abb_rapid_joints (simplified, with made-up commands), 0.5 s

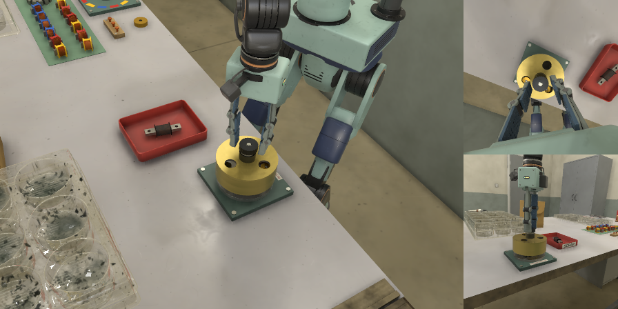R joints 24 39 50 102 -36 57 -155, 509 111 129, 0 -1 -100, 29 -96 1, 46. Torso joints 319. Base. Camera 1084 451 755, -59 -39 -71, -59 80 5
MoveAbsJ [23.6,39.0,50.3,101.7,-35.9,56.7,-155.5], v10, fine, tool0;
g_MoveTo 46.1;
Set_torso [318.7];
Set_base [0.0,0.0,0.0];

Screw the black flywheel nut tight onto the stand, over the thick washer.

MoveAbsJ [25.0,40.0,52.4,101.8,-37.7,57.5,-164.7], v20, fine, tool0;
g_MoveTo 25.1;
Set_base [0.0,-0.1,0.0];
